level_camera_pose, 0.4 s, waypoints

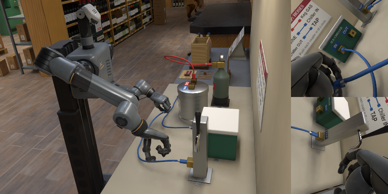R -2 638 806, 13 91 -39, 88 7 46, 18, tips 17 23 107, 26 70 109, 6 44 75, -13 41 66. L 59 784 1433, 40 91 -2, -69 32 65, 2, tips 15 -31 106, 25 -59 109, 6 -41 78, -14 -43 57. Base. Camera 872, -4 42 90, 100 9 0
R499659451513591461588507546018t500500500i500500500m500500500r500500500 L515696608540591498431532565002t500500500i500500500m500500500r500500500 B500500500

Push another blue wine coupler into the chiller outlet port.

Rt499500501i500501501m500500499 L524693578541589482472531591000t506482492i499518488
